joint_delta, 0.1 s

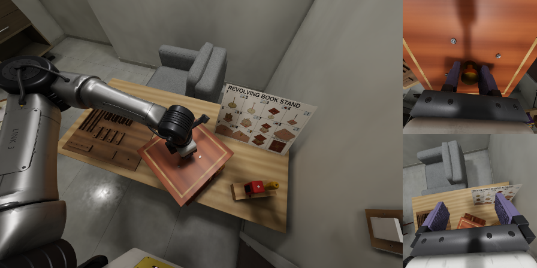R joints 129 -2 -96 46 -86 85 -132, 647 30 726, 64 0 -77, 0 -100 0, 94. L joints 97 40 -103 131 -92 80 -128, 371 129 296, 0 0 -100, -63 -78 0, 39. Torso joints 438. Base. Head 17 63. Camera 220 19 767, 43 13 -89, 30 -95 0

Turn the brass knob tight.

R500499500498500501498500 L501500500500501500756500 T499
